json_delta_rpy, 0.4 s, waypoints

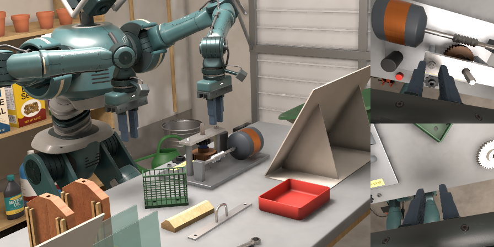R 396 -228 162, 1 0 -100, -1 -100 0, 24. L 469 58 142, 0 1 -100, 0 -100 -1, 23. Base. Camera 1488 -1330 625, -61 74 -27, 78 62 -6

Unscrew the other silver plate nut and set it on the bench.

{"right": {"position": {"x": 0.0, "y": 0.0, "z": 0.1}}, "left": {"position": {"x": -1.0, "y": 0.3, "z": -15.5}, "rotation": {"roll": 0.0, "pitch": 0.0, "yaw": -22.2}}, "base": {"forward": -0.1, "left": 0.0, "turn_left": 0.0}}
